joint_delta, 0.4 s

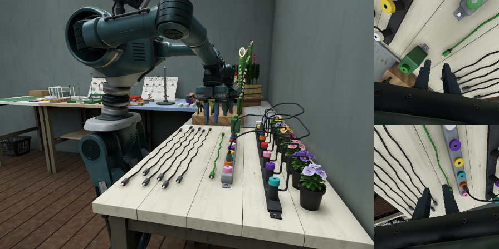R joints 96 19 -110 102 88 -85 2, 412 -85 152, 3 -25 -97, 99 -14 6, 23. L joints 95 39 -117 105 76 -83 12, 449 236 128, 8 33 -94, -83 -49 -24, 23. Torso joints 494. Base. Camera 527 -896 322, -24 95 -22, 97 24 0

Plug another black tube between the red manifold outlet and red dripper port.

R484445373511486374511500 L484423421522500367433499 T498
